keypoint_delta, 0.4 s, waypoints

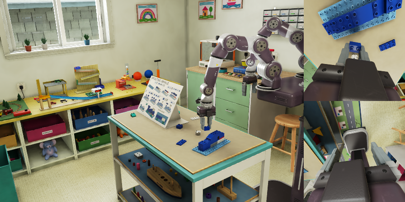R 658 566 1835, 0 100 0, 85 0 53, 94. L 279 636 1438, -1 100 0, -98 -1 -19, 30. Base. Camera 731, -2 31 95, 100 5 0

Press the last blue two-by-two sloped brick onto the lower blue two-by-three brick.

R500500500500500500500500500 L558451488532500517471499482 B500500500
